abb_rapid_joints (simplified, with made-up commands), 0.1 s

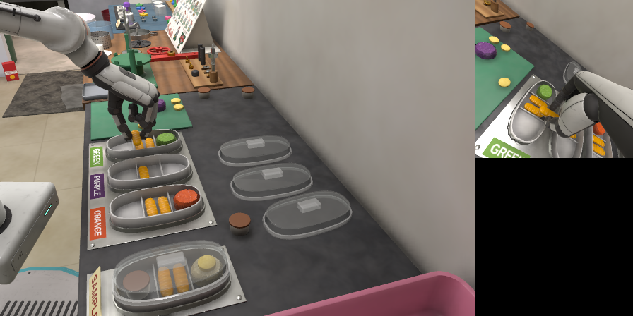R joints -26 -24 134 -18 44 1, 422 185 73, -8 -1 -100, 95 29 -8, 6, tips 22 47 177, 23 85 178, 10 63 92, -14 60 81, -31 59 74. Torso joints 320. Base. Camera 666 -704 563, 1 84 -54, 100 -1 1
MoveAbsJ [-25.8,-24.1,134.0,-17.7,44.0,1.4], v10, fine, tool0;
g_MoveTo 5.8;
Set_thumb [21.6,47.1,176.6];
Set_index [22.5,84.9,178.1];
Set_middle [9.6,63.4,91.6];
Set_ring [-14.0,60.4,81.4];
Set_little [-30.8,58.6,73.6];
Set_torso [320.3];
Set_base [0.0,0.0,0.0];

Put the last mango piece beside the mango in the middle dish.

MoveAbsJ [-16.4,-21.3,132.1,-10.8,42.8,-11.8], v400, fine, tool0;
g_MoveTo 0.0;
Set_thumb [22.2,52.6,175.3];
Set_index [23.1,80.0,176.8];
Set_middle [9.5,63.5,91.6];
Set_ring [-14.1,60.7,81.3];
Set_little [-30.3,58.6,73.6];
Set_base [-0.1,0.1,0.0];
